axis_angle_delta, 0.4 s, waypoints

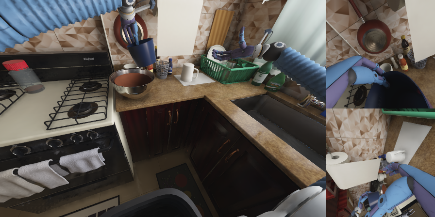R 669 -562 1207, 33 85 41, 70 6 -71, 116, tips 15 -45 127, 23 129 130, 6 129 130, -11 130 126. L 814 -117 1159, 11 -24 -97, -98 -20 -6, 0, tips 14 -31 145, 22 -45 142, 7 -46 142, -11 -42 138. Camera 137 -27 1288, 71 -28 -64, -32 -95 5

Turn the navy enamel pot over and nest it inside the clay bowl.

right position: 0.0 0.0 0.1; rotation: 0.77 -0.61 -0.16 0.1; gripper: 11.6; thumb: 0.0 0.0 0.0; index: 0.0 0.0 0.0; middle: 0.0 0.0 0.0; ring: 0.0 -0.1 0.0
left position: 1.5 5.6 -3.7; rotation: 0.99 -0.13 0.00 13.3; thumb: 0.4 -3.3 -0.6; index: -0.5 1.9 -1.0; middle: -0.1 1.1 -0.6; ring: 0.1 0.4 -0.2
